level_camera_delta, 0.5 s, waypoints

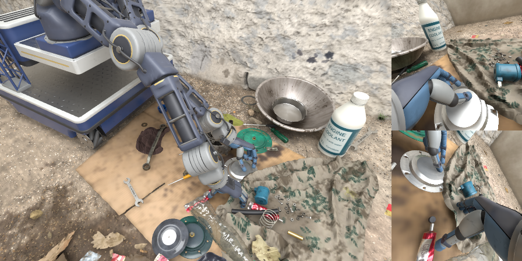R 80 634 374, -15 99 2, 99 15 -6, 81, tips 13 -11 103, 18 89 104, 4 90 105, -10 90 102. L 172 632 494, 17 81 -56, -96 0 -29, 14, tips 20 -20 105, 13 -57 105, 5 -36 60, -8 -34 53. Camera 657, -2 68 74, 100 2 0

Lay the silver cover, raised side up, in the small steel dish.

R490511505502500505500t500500500i500500500m498495503r500499500 L496486498514529492526t493517500i500482500m500500501r500501501
